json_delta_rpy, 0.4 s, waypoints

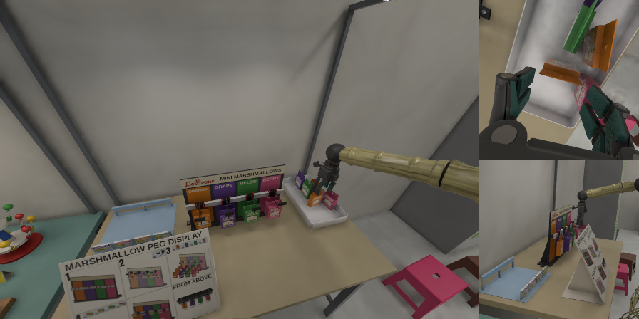R 780 -452 148, 0 1 -100, 36 -93 -1, 79. Base. Camera 139 -1 761, 84 0 -55, 0 -100 0

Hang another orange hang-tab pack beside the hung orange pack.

{"arm": {"position": {"x": 0.7, "y": 1.2, "z": -41.4}, "rotation": {"roll": -0.4, "pitch": 0.0, "yaw": 0.9}}, "base": {"forward": 0.1, "left": 0.0, "turn_left": 0.0}}
